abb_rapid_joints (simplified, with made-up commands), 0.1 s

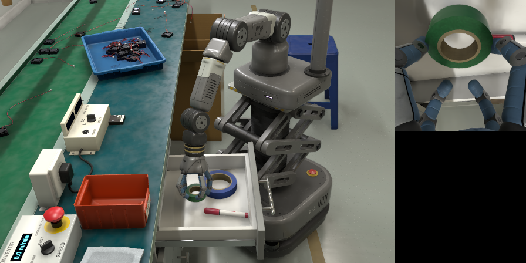R joints -11 70 72 23 21 -89, 536 136 72, 28 20 -94, 14 96 24, 61, tips 0 -51 123, 48 0 123, 0 24 119, -24 0 119. Torso joints 42. Camera 1188 904 954, -56 -63 -55, -73 69 -5
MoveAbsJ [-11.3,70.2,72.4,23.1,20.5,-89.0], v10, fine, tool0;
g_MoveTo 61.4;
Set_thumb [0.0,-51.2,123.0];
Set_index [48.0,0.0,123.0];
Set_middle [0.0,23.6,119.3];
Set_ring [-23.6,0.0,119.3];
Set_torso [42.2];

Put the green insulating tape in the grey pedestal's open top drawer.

MoveAbsJ [-11.3,75.0,68.8,24.5,19.2,-90.4], v200, fine, tool0;
g_MoveTo 60.7;
Set_thumb [0.0,-42.2,123.0];
Set_index [35.5,-3.5,122.5];
Set_middle [0.0,33.4,122.4];
Set_ring [-33.4,0.0,122.4];
